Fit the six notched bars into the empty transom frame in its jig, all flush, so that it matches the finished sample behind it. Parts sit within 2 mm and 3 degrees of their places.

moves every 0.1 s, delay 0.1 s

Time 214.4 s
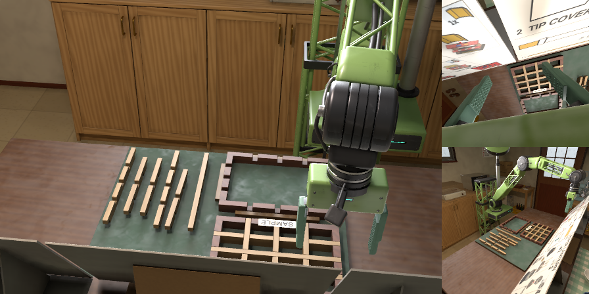C537 R551665405500600500401500511104e579590517

hold
R500497500
R500491500e500491500
R500483500e500482500
R500476500e500478500
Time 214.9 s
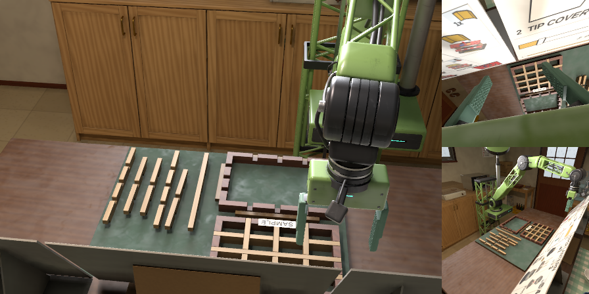C537 R551662405500600500401500511104e579588517

R500475500e500479500
R500477500e500480500
R500480500e500480500
R500484500e500480500
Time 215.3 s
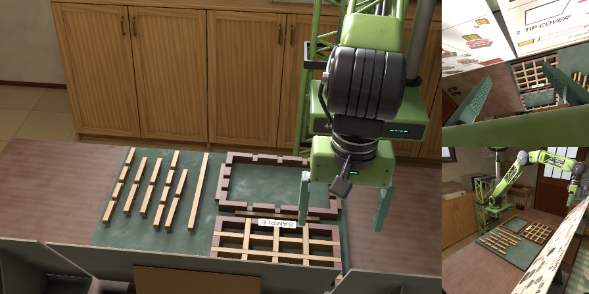C537 R551651405500600500401500511104e579579517

R500489500e500482499
hold
hold
hold
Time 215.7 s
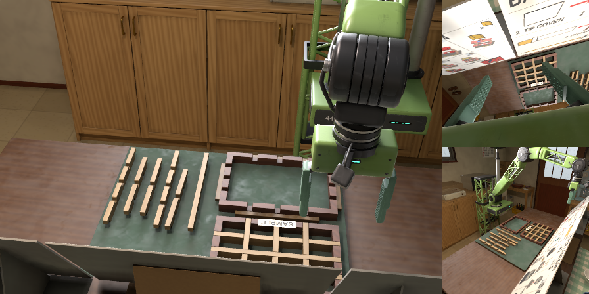C537 R551647405500600500401500511104e579572517

hold
hold
B500500498
B500500489
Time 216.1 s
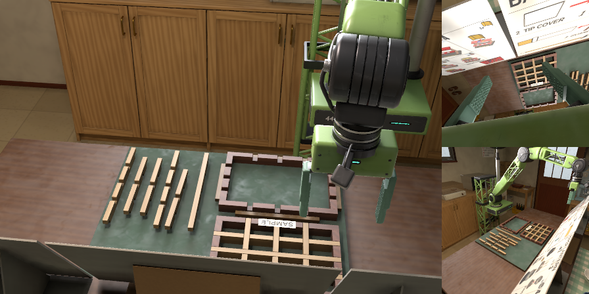C537 R551647405500600500401500511104e579572517

B500500475
B500500461
B500500449
B500500439
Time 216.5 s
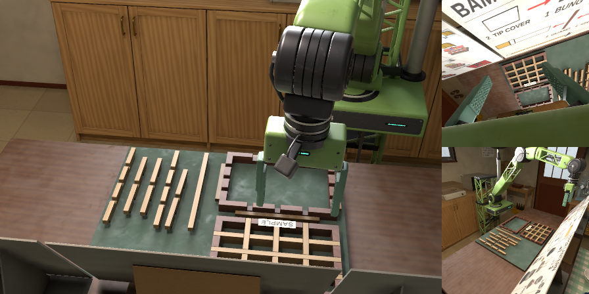C537 R530647411500600500402500520104e570572519

B500500432
B500500429
B500500428
B500500430
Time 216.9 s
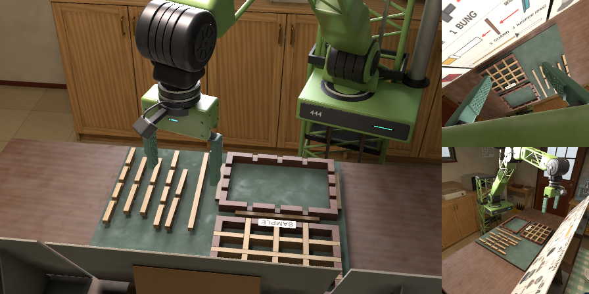C537 R483647433500600500408500540104e546572530

B500500436
B500500445
B500500455
B500500468
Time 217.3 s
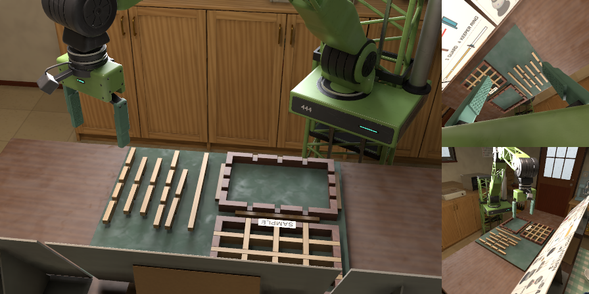C537 R446647460500600500417500556104e524572544

B500500482
hold
hold
hold
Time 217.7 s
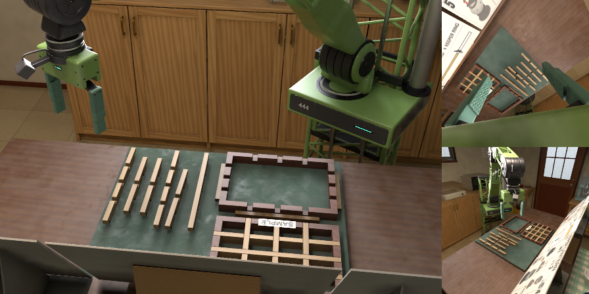C537 R437647468500600500420500560104e518572550

hold
hold
R501507507500498500460
R501515516500496500460
R501523525500494500460
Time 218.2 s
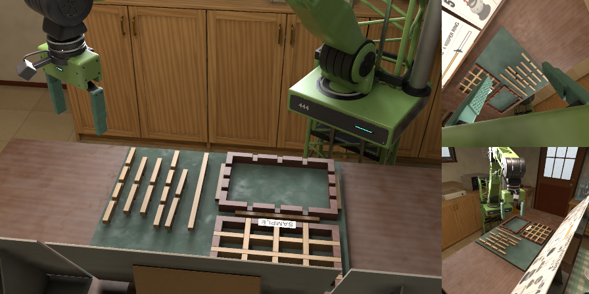C537 R438649469500600500419500559102e518572551

R501531530500492500460
R502536533500491500460
R503540533500490500463
R502542532500490500500
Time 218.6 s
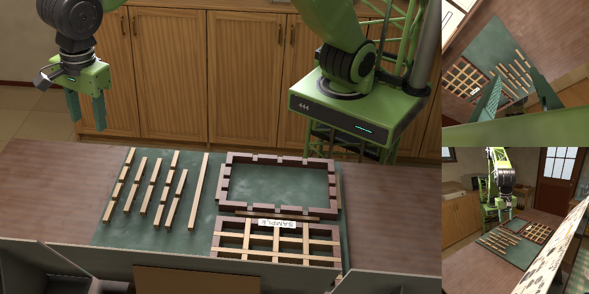C537 R438662481500600500413500549048e519567558

R502542531500490500500
R502544527500490500500
R501546525500491500500
R501548523501491500500
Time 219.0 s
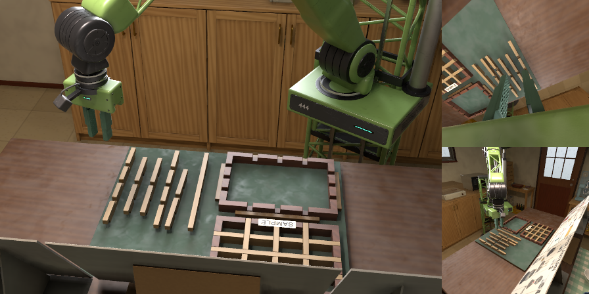C537 R439681495500600499406500535025e517566562

R502548521501490500500
R501548518500490500500
R500549516500491500500
R501546511500492500500
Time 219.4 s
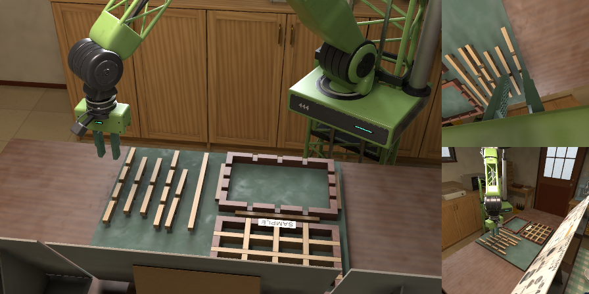C537 R440702504500600500402500521025e511570562

R501540507500492500500
R500531504
R500524502
R501516501
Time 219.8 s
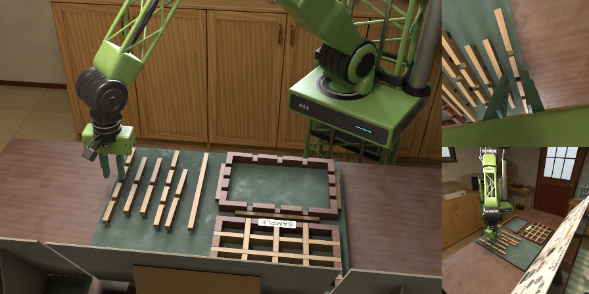C537 R440720507500600500401500511025e505576559

R500509500
R500503500
hold
hold
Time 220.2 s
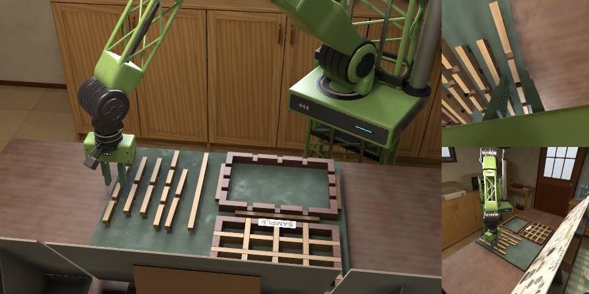C537 R440725508500600500401500511025e503578557

R502503501500498500500
R504507501500497500500
R503514500
R501519500500499500500
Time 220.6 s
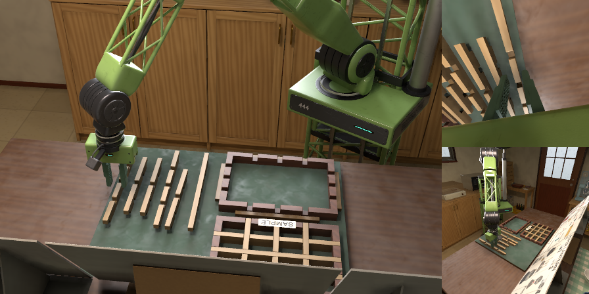C537 R441726508500600500400500509025e503579557

R500520500
R501515500
R501509500
R500506500
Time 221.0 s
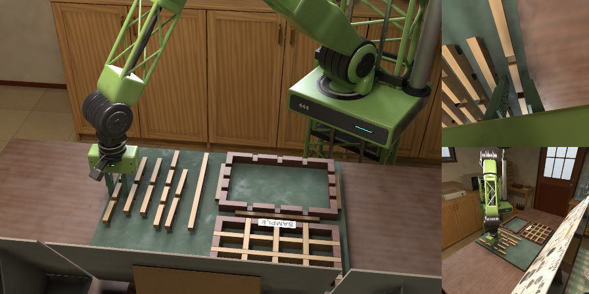C537 R441734508500600500400500508025e500583555

hold
hold
R500502500500500500490
R500502500500500500490
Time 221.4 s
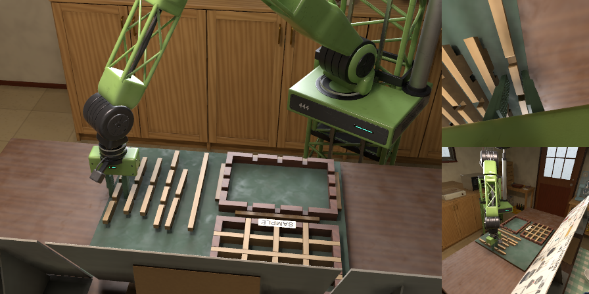C537 R441735508500600500400500508025e500583554

R500502500500500500490
R500501500500500500483
hold
hold
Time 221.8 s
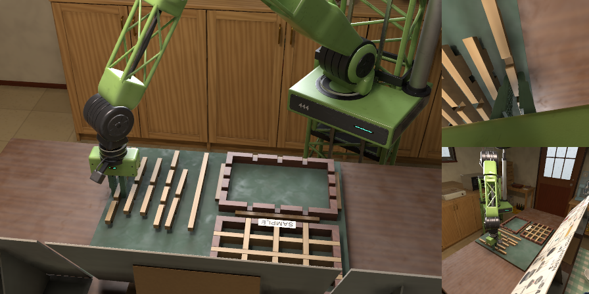C537 R441735508500600500400500508012e499584554

hold
hold
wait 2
R500493500
R500485500
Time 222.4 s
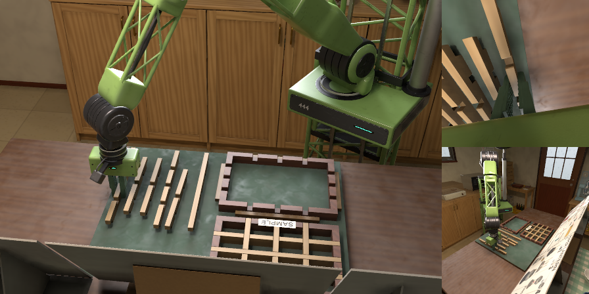C537 R441735508500600500400500508011e499584554

R500476501
R502472501500501500500
R508475502500504500500
R514483503500507499500
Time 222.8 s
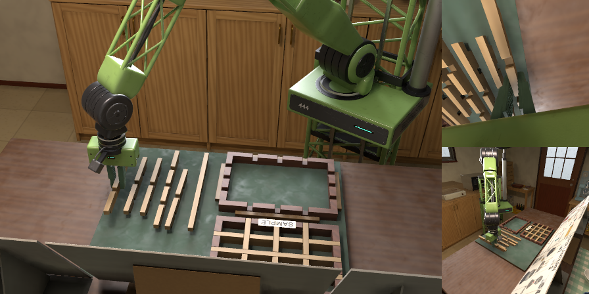C537 R441726508500600500400500508011e503578557

R523490505500511499500
R531495506500514500500
R537498507501517500500
R538499509501518500500
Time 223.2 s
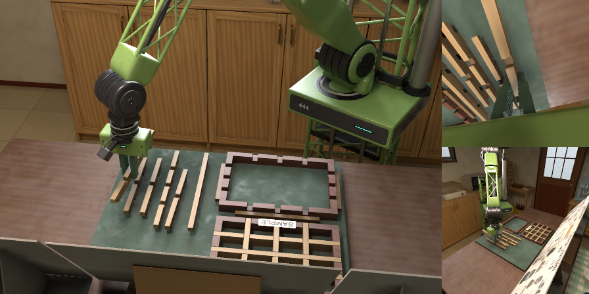C537 R451721510500600499403500524011e510571560

R539499509500518500500
R539499508500518499500
R538500508500518499500
R539500508500518499500
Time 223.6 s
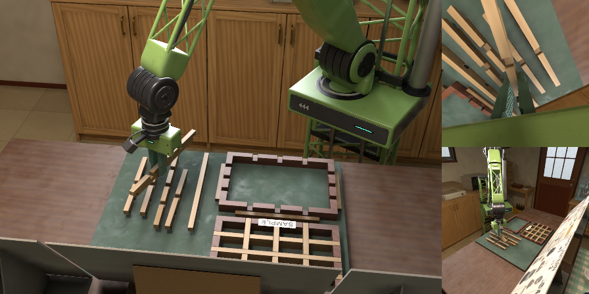C537 R468721514500600500413500550011e520565561

R539500508500518500500
R538500509501518500500
R539500509500518499500
R539499508500518499500
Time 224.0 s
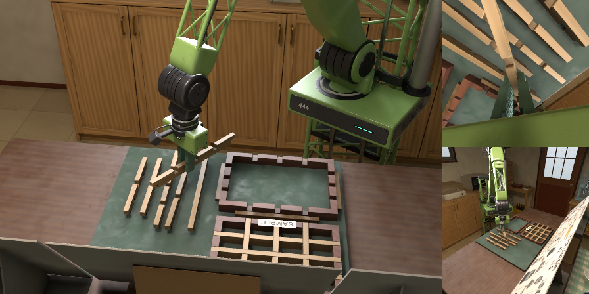C537 R485721518499600500430500572011e528560561

R539499508500518500500
R539500508500518500500
R539500509500518499500
R538500508501518499500
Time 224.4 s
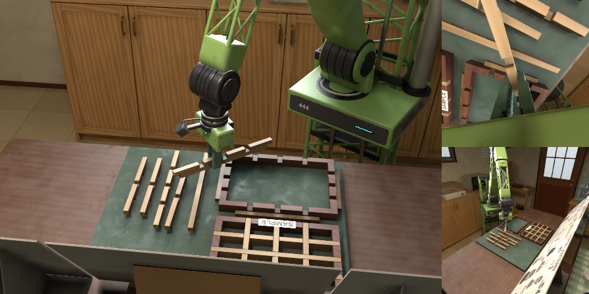C537 R502721521499600499453500588011e538555562

R539500508501518499500
R539500509500518500500
R538500509500518500500
R538500508500517499500
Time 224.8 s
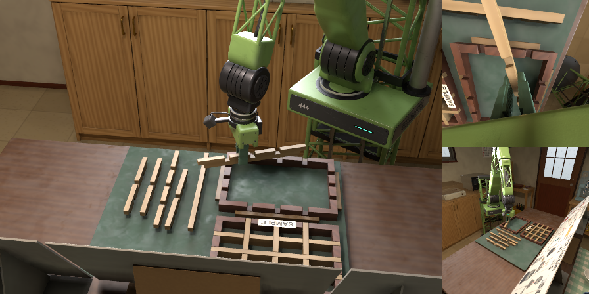C537 R519721525499600500479500598011e547551562

R533503507500515499500
R526507505500512500500
R518511503500509500500
R512511503500506500500
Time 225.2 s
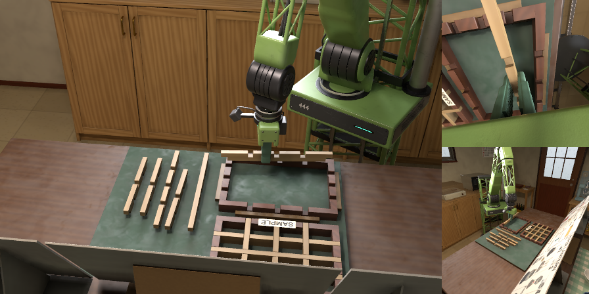C537 R533722528500600500502500600011e554550560

R507510502
R503507500
R501504500
hold
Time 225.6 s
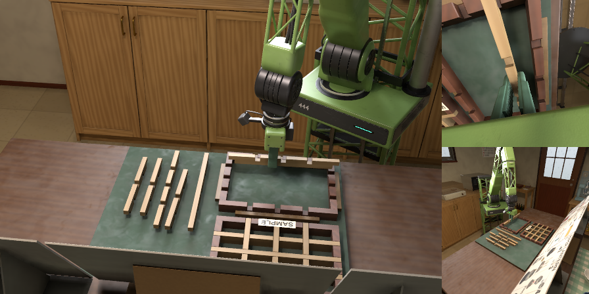C537 R537727529500600500507500600011e554552556

R500500500500501500500
hold
hold
R495501500500501500500
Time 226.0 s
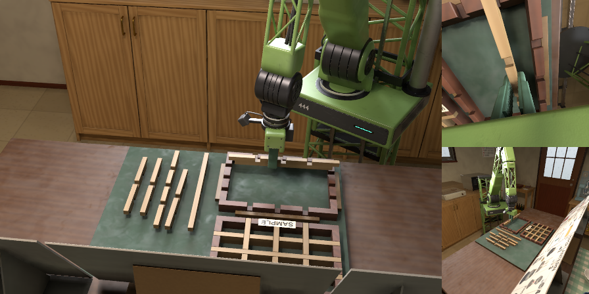C537 R537727529500600500508500600011e553552556

R491502500500502500500
R493503500500502500500
R498504499
R500505499
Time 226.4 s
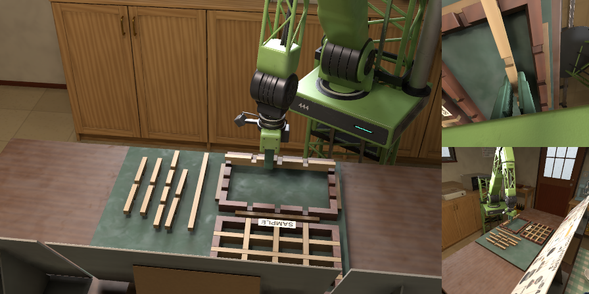C537 R535728529500600500511500599011e551553555

R500507500
R500508500
R500509500
R500509500
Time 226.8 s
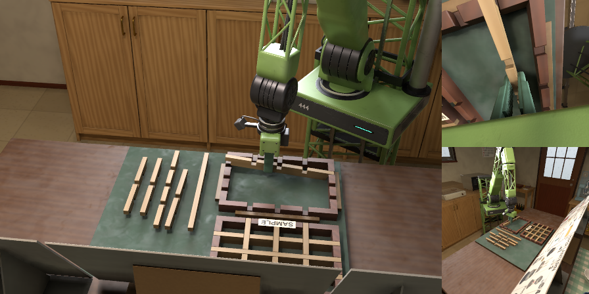C537 R535731529500600500511500599011e550555553

R500509500
R500507500
R500506500
R500504500
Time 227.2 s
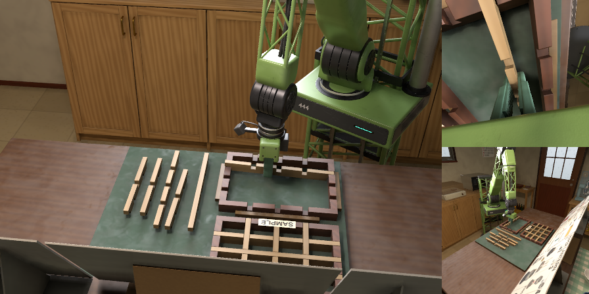C537 R535734529500600500511500599011e547558549

hold
hold
hold
R500500500500500500510
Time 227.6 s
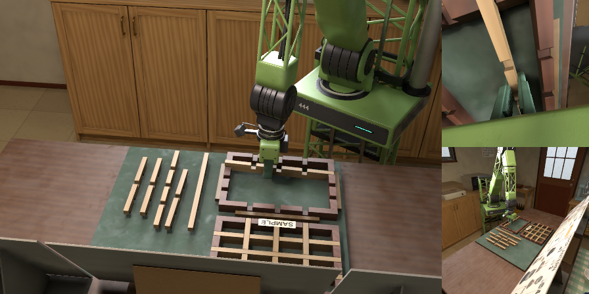C537 R535735529500600500511500599011e547559548

R500499500500500500508
R500498500
R500497500
R500495500
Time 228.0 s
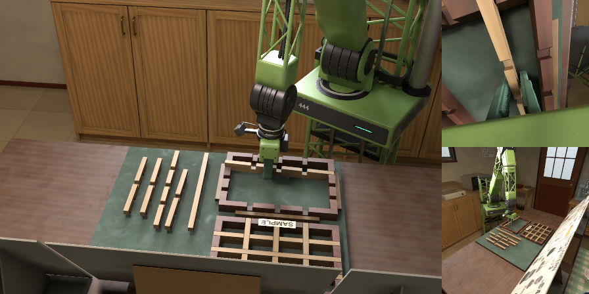C537 R535735529500600500511500599019e547558549

R500493500
R500495500
hold
hold
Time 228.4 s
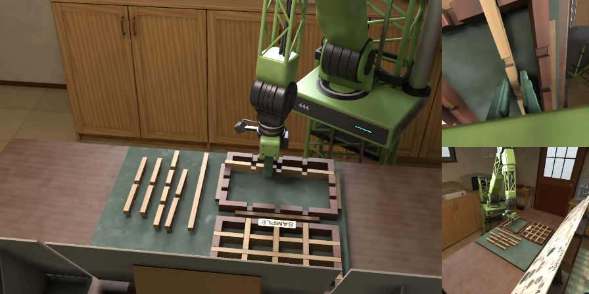C537 R535733529500600500511500599019e548557551

R500500500500500500481
hold
hold
hold
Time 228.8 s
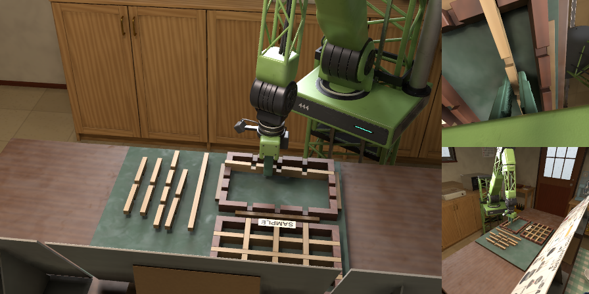C537 R535733529500600500511500599011e548557551

hold
hold
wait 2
R502500500
R503499499
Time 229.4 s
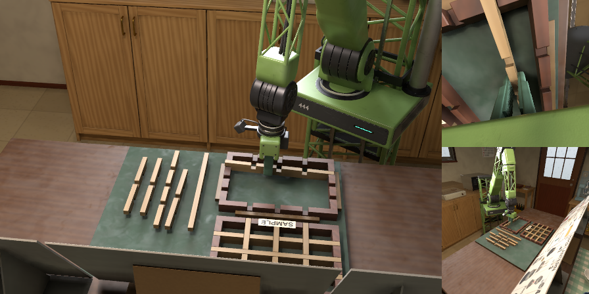C537 R535733529500600500511500599011e548557551

R502500499
R500501500
R500503500
R500504500
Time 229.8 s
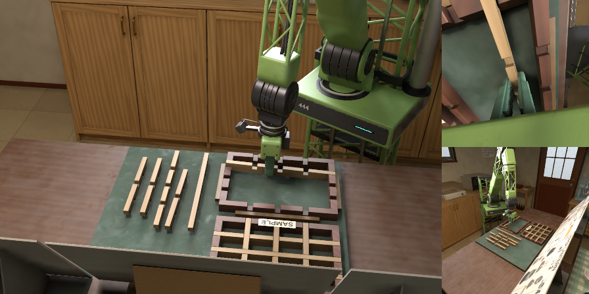C537 R535733529500600500511500599011e549557551

R500505500
R500505500
R500504500
hold
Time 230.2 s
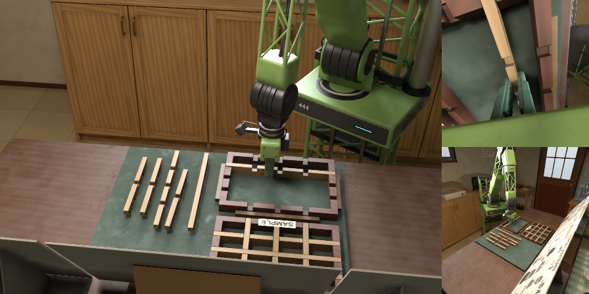C537 R535734529501600500511500599011e548558549

hold
R500501500500500501513
hold
hold
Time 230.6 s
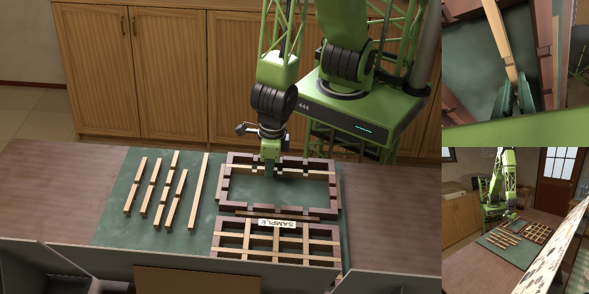C537 R535735529500600500511500599012e548558549

R499500500500500500500
R499499500
R500494500
R500487500
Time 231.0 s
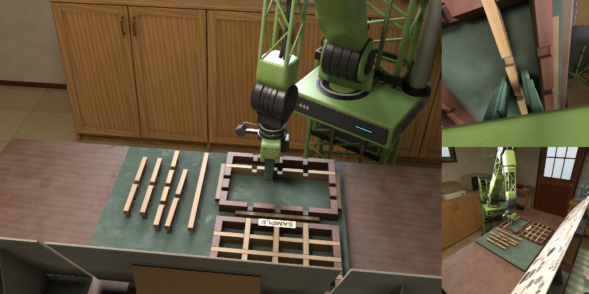C537 R535735529500600500511500599024e548558549

R499480500500499500500
R497475500500498500503
R493475500500495500500
R488479499500491500500
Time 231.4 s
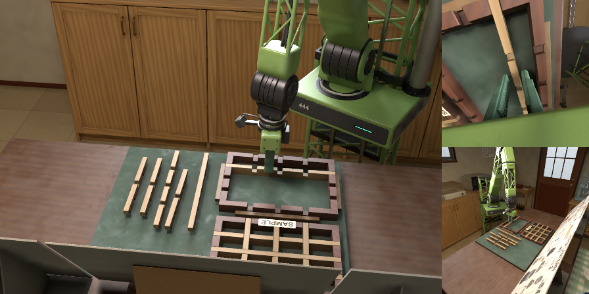C537 R535727529500600500509500600025e552552556

R481487498500487500500
R477493498500484500500
R475497497500483500500
R475499498500483500500
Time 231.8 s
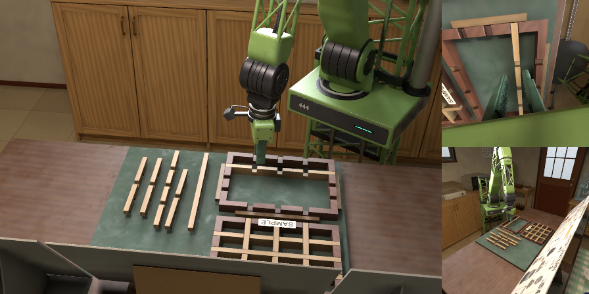C537 R527720528500600500490500600027e551549563

R475500498500482500500
R475501498500482500500
R475500498500482500500
R475500498500483501500
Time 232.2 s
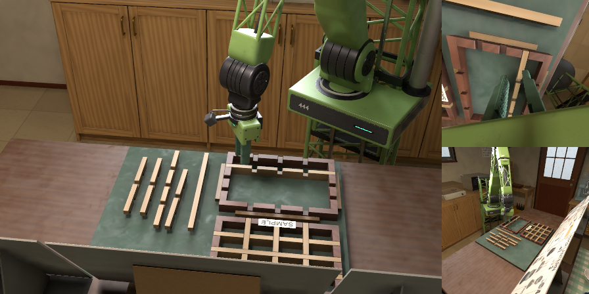C537 R516720527500600500464500593027e545551564

R475500497500483501500
R476500498500482500500
R475501498500482500500
R475500498500483500500
